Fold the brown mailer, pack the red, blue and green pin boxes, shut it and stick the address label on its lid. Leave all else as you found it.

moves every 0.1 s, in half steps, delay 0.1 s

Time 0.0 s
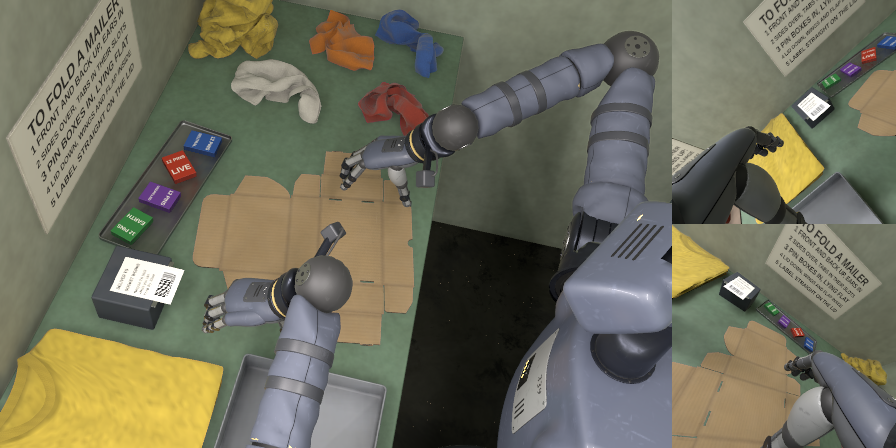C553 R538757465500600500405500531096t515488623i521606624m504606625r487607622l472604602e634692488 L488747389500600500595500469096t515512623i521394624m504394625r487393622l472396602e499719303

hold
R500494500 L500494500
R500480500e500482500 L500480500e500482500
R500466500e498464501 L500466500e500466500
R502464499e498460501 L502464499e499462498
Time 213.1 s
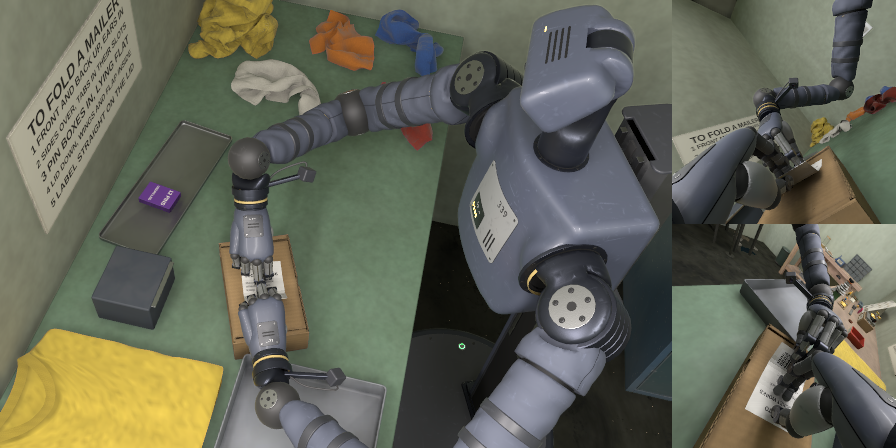C553 R487790442499600500513500401011t515534624i524560625m507560625r490540566l479539559e528766523 L491787423483561577513579440000t514458623i521448624m505447624r490457556l478458551e555754322

Rt500499500 Lt501503500i501497500m500497500
Lt500504500i501496500m500497500
Ri500502500 Lt500509501i501492501m500492501r500501502l500501502
Ri500502501 L499500496t501511501i501492501m500492501r500503504l500501503
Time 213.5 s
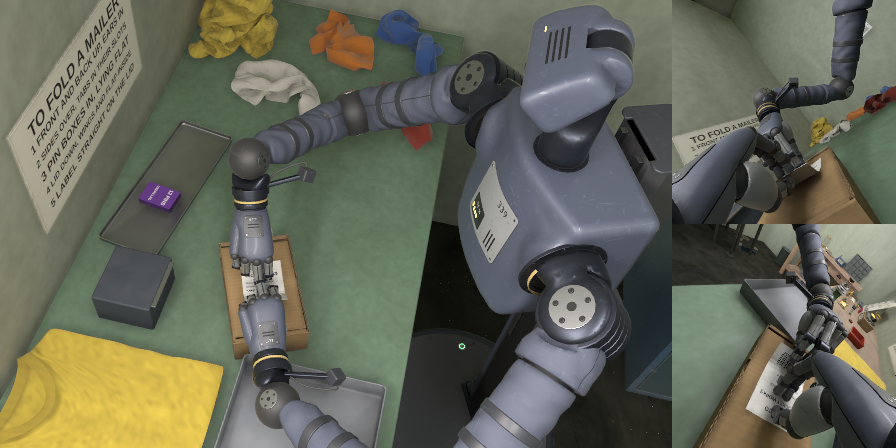C553 R487791441499600500513500401011t515533624i524559625m507560625r490540566l479539559e528766523 L491787423483561577513579440004t514462623i523444624m505443624r490457556l478458551e555754322

R500514503m499502501 L500498487t501512501i501493501m501494501r501503505l501502505
Ri500502501 L503494475t501509501m501497501r500501506l501501503
L506492459r500500504l501502503
R500512503t500498501 L509488450499498498500t501513499i500491500m500491500r500499503l501501504
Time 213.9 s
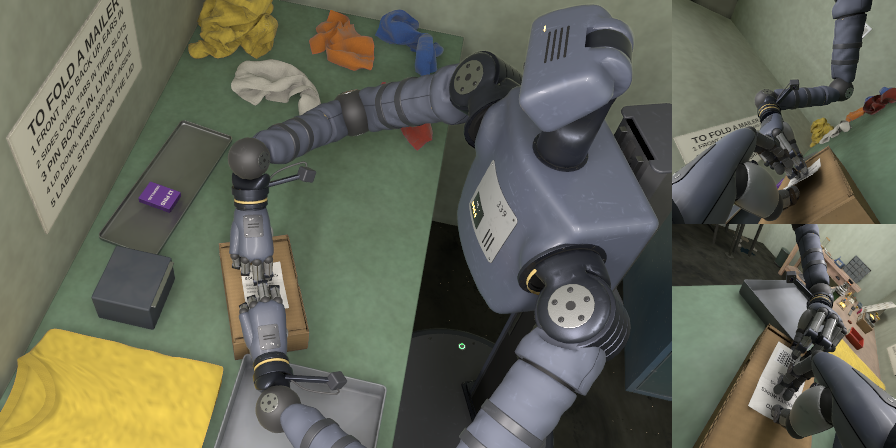C553 R487790441499600499513499401012t515534624i524562626m506561625r490540566l479539559e528766523 L491786421483561577513579440023t515474624i524436625m506436625r490460563l478460556e556753321

R500510503 L513486452497496500500t500508500i500490500m500490500r500500502l501501503
R500500500m501501501 L520476461490490497500t500504500r500500502l500500502
R501484494 L531464465485482494500t499499500l500500501
R505474481i500499500 L541454465481478492500
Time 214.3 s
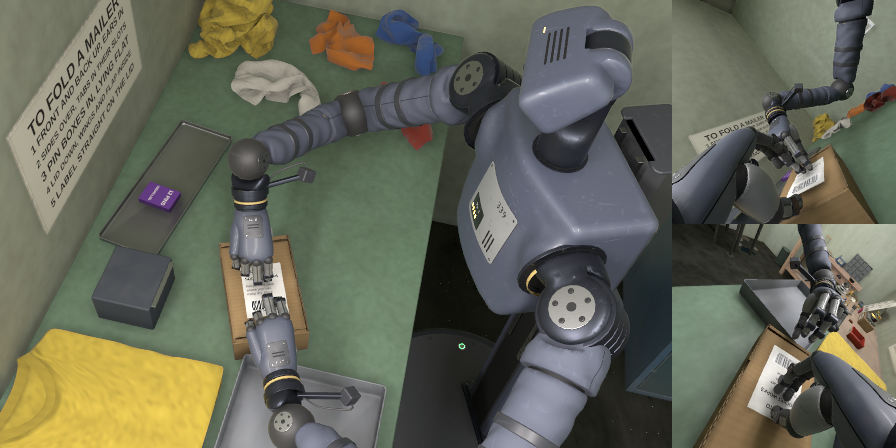C553 R487790441500600500513500401013t515533625i524561626m506561626r490540566l479539559e528766523 L495782410480566573518576437042t515482624i524426625m506426625r490460565l479461559e562748313

R510472464m500499500 L546450464478476492500
R510486454m500499499 L541456471479478493500
R510502451t500501499 L531468478483482495500
R508518461 L517480486490490497500
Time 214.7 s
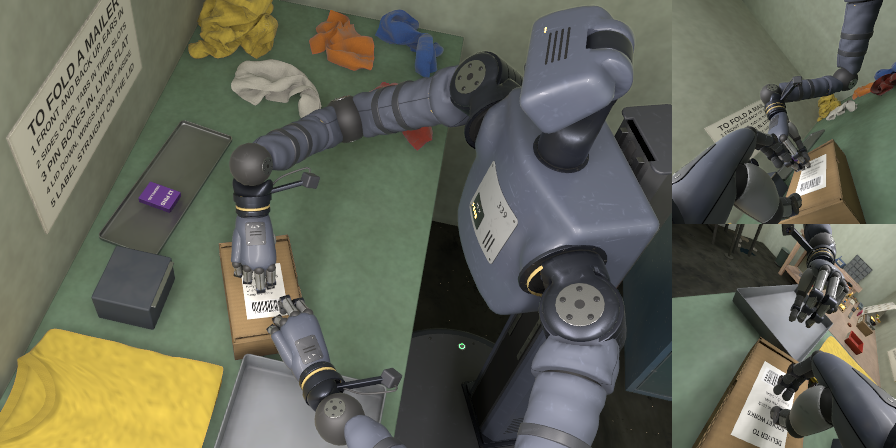C553 R489786433500600500513500401013t515533625i524560626m506560625r490540566l479539559e525765518 L504773403472577558533564431041t515481624i524426625m506425625r490460566l479461559e573732302

R505528473
R503530485 L501500502499500498500
R502522493
R500512500i500501500
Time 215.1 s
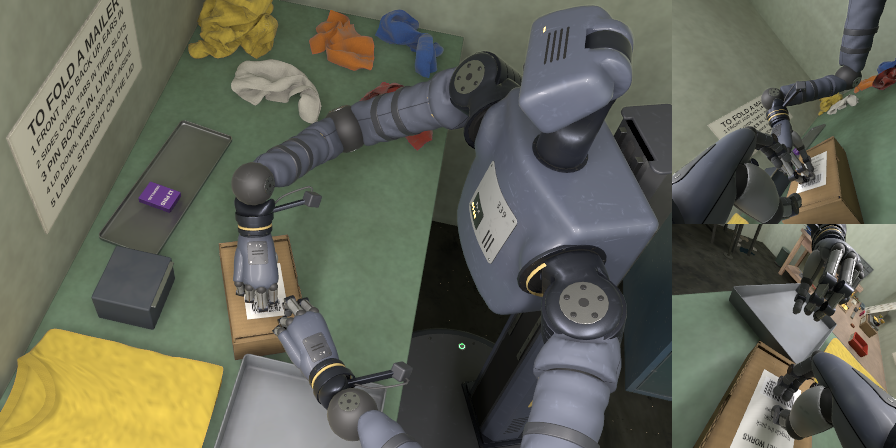C553 R490791427500600500513500401011t515533624i523559625m506560625r490540566l479539559e525768513 L506771402471579555536562430041t515481624i524426625m506425625r490460566l479461559e575726300

R498510501t500500501
R500498503i501502500m500501501
R499478506t500498501i501504500m500503501
R502450516497504500500t500489500i500511500m500510500
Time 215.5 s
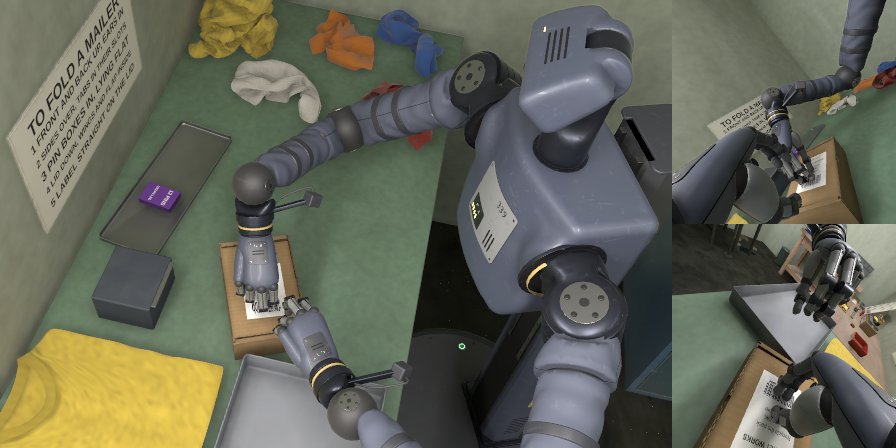C553 R490789428500600500513500401013t515533625i524561625m506561625r490540566l479539559e524767513 L505771402471579555536562430041t515481624i524426625m506425625r490460566l479461559e574726300

R506430531493510501500t500486500i500514500m500514500
R514430553492516499500m500511500
R518442572492518499500i500505500
R523456584490518500500 L500500500
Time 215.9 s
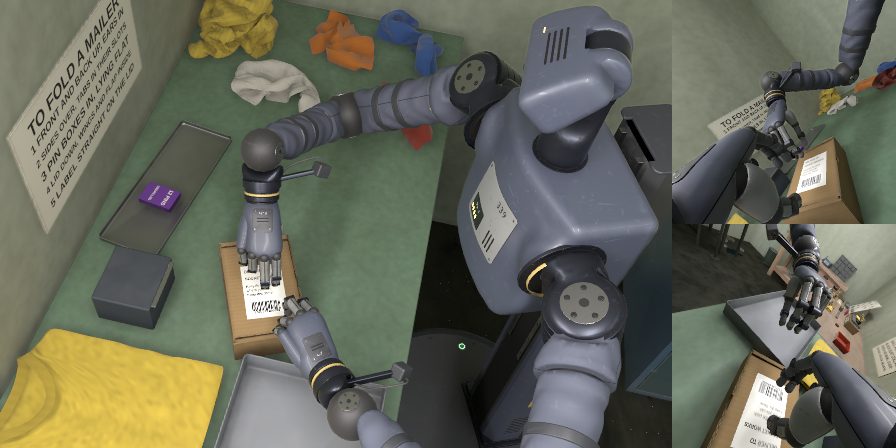C553 R492776436500600495504495400038t515520625i524574625m506574625r490540566l479539559e525764520 L505771402471579555536562430041t515481624i524426625m506425625r490460566l479461559e575726300

R525466590490518500500
R525474587492518499500e567486582
R525482577492516499500
R517490550494510499500
